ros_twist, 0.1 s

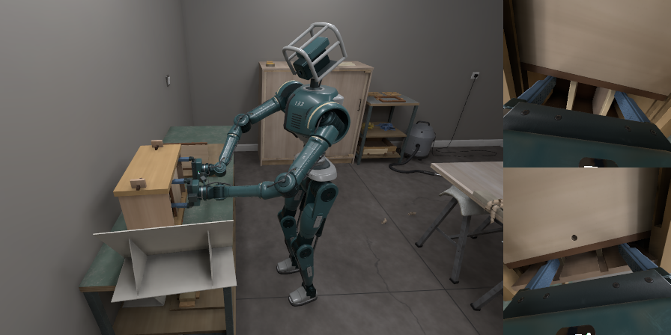R 698 -17 167, 99 -14 1, -1 0 100, 110. L 725 176 164, 99 -14 2, 2 0 -100, 110. Base. Camera 613 1202 840, -20 -85 -49, -97 23 0

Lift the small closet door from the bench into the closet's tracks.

right_twist: {linear: {x: 0.000, y: 0.000, z: -0.001}, angular: {x: 0.02, y: -0.09, z: 0.00}}
right_gripper: {position: 0.110}
left_twist: {linear: {x: 0.000, y: 0.000, z: 0.000}, angular: {x: 0.00, y: 0.00, z: 0.00}}
left_gripper: {position: 0.110}
cmd_vel: {linear: {x: 0.000, y: 0.000}, angular: {z: 0.00}}
